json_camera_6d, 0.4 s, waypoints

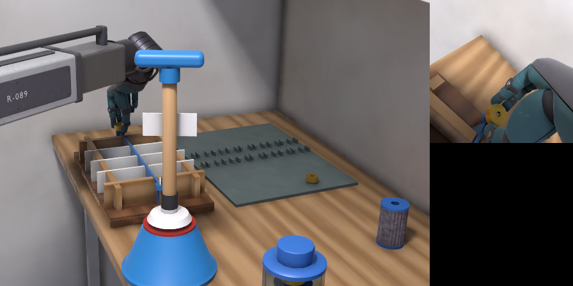R -226 -45 1709, -1 93 36, -50 -32 81, 25, tips 15 27 122, 24 65 123, 6 68 123, -9 31 78, -18 32 69. Base. Camera 683, 2 -93 -37
{"arm": {"position": [-0.226, -0.045, 1.709], "rotation": [-0.868, 0.171, -0.466, -0.497, -0.320, 0.807], "gripper": 0.025, "thumb": [0.015, 0.027, 0.122], "index": [0.024, 0.065, 0.123], "middle": [0.006, 0.068, 0.123], "ring": [-0.009, 0.031, 0.078], "little": [-0.018, 0.032, 0.069]}, "base": [0.000, 0.000, 0.000]}

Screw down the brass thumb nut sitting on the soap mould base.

{"arm": {"position": [-0.226, -0.045, 1.708], "rotation": [-0.741, 0.226, -0.632, -0.671, -0.282, 0.686], "gripper": 0.021, "thumb": [0.015, 0.028, 0.122], "index": [0.024, 0.063, 0.123], "middle": [0.006, 0.062, 0.123], "ring": [-0.009, 0.031, 0.078], "little": [-0.018, 0.033, 0.070]}, "base": [0.000, 0.000, 0.000]}
